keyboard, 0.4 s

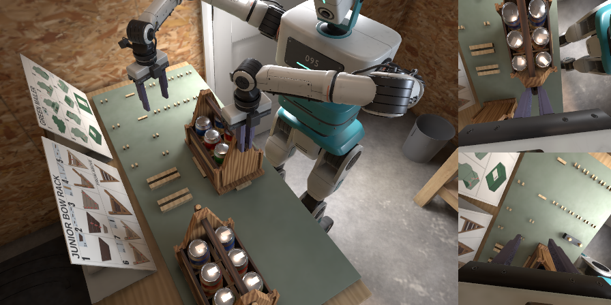R -251 761 838, 0 100 0, 65 0 76, 73. L 48 741 620, 0 100 -1, 87 0 50, 15. Base. Camera 967, 0 78 62, 100 0 0

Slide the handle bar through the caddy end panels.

L> a1 w2 z17
